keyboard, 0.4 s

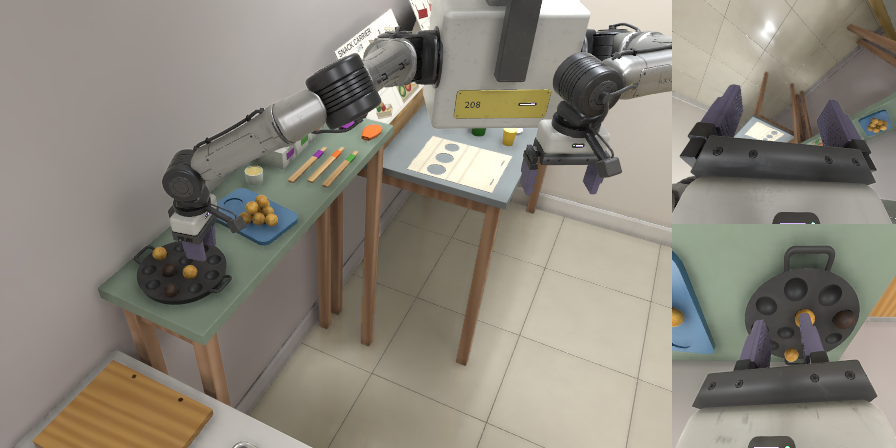R -273 789 892, 0 100 0, -28 0 -96, 37. L 363 563 794, 0 100 0, -100 0 -2, 94. Base. Camera 1793, 0 63 77, 100 0 0

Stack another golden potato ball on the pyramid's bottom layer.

R> a11 f14 s23 e10
